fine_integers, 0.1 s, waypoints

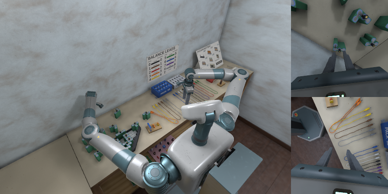R 451 -396 188, 0 0 -100, 87 -50 0, 60. L 854 296 111, 21 23 -95, -73 68 0, 30. Base. Camera -139 413 1093, 61 -43 -66, -60 -80 -5
45093,-39553,18789,27202,15678,15,5990,85445,29639,11141,-11396,26111,1857,2981,0,0,0

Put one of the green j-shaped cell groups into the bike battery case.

45085,-39538,18820,27201,15674,16,5990,85505,29733,8740,-11372,26145,1776,2980,2,-18,-4
